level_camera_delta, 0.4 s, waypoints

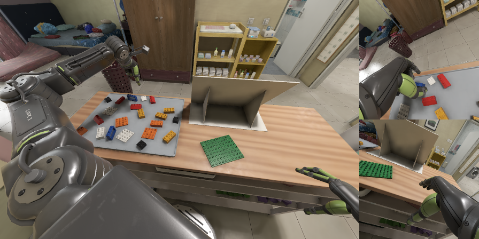R 404 438 98, -24 91 34, 24 -29 93, 96, tips 15 -12 123, 21 106 124, 4 106 125, -13 107 122, -28 104 102. L -229 340 618, 8 100 3, 23 1 -97, 27, tips 15 -18 124, 15 -76 125, 6 -44 74, -10 -41 66, -21 -39 60. Base. Head 33 47. Camera 509, 0 73 68, 100 0 0

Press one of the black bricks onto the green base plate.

R501500499500500500500 L364552503497465505499t500500500i500500500m500500499r500500500l500500500 B500500500
